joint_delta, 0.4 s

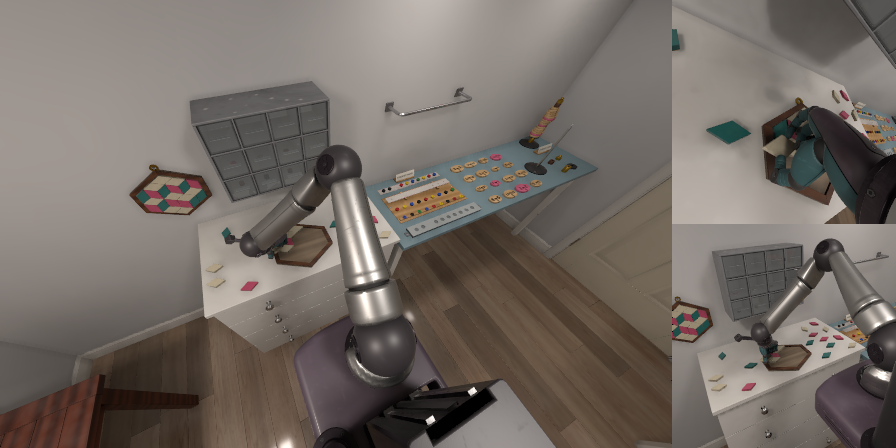R joints 9 61 46 103 76 -62 -51, 548 140 42, 0 0 -100, 84 -54 0, 17, tips 17 24 107, 17 68 108, 6 44 66, -9 41 59, -21 40 54. Torso joints 766. Base. Camera 12 123 796, 57 -26 -78, -42 -91 0

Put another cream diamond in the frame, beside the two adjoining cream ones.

R618475467491468605403485t500503499i500496499m500500501r500500500l500500500 B500500500
